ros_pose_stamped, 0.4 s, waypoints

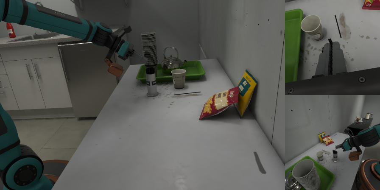R 389 501 172, 73 33 -60, 41 -91 0, 3. Camera 857 -414 431, -44 81 -38, 89 44 -11
pose: {position: {x: 0.3895, y: 0.5007, z: 0.1720}, orientation: {x: -0.875, y: -0.187, z: -0.437, w: 0.093}}
gripper: {position: 0.0034}

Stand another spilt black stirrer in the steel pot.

pose: {position: {x: 0.3887, y: 0.5004, z: 0.1497}, orientation: {x: -0.875, y: -0.187, z: -0.436, w: 0.092}}
gripper: {position: 0.0244}
